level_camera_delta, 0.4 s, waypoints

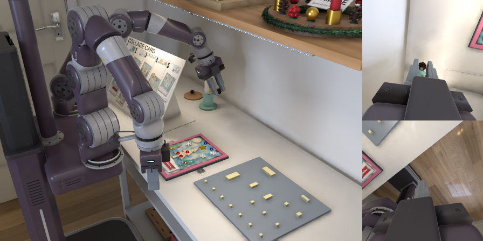R -85 597 745, 1 100 1, 8 1 -100, 0. L 129 582 1293, 36 93 1, -83 32 -46, 23. Base. Camera 1495, -1 48 88, 100 3 0

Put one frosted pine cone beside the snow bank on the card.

R500500500 L491531388513531505497 B500500500
